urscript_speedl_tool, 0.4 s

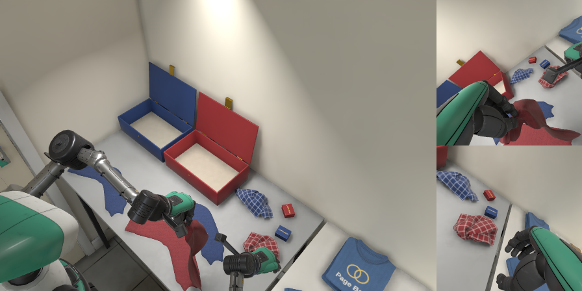R 116 1049 456, 0 100 0, 79 0 61, 40, tips 15 19 124, 21 74 125, 4 74 125, -13 74 122, -28 77 109. L -106 869 516, 0 100 1, -63 1 -77, 0, tips 15 -37 125, 22 -52 126, 1 -50 126, -12 -47 122, -28 -49 109. Base. Camera 1205, -1 73 69, 100 1 0

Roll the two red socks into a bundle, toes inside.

speedl(in_tool([0.000, 0.000, 0.000, 0.00, 0.00, 0.00]), a=5) # right
rq_move(148) # right
set_thumb([0.000, 0.000, 0.000]) # right
set_index([0.000, 0.000, 0.000]) # right
set_middle([0.000, 0.000, 0.000]) # right
set_ring([0.000, 0.000, 0.000]) # right
set_little([0.000, 0.000, 0.000]) # right
speedl(in_tool([-0.033, 0.000, 0.042, -0.01, 0.01, -0.02]), a=5) # left
rq_move(255) # left
set_thumb([0.000, 0.000, 0.000]) # left
set_index([0.000, 0.000, 0.000]) # left
set_middle([0.000, 0.000, 0.000]) # left
set_ring([0.000, 0.000, 0.000]) # left
set_little([0.000, 0.000, 0.000]) # left
set_base([0.000, 0.000, 0.000])
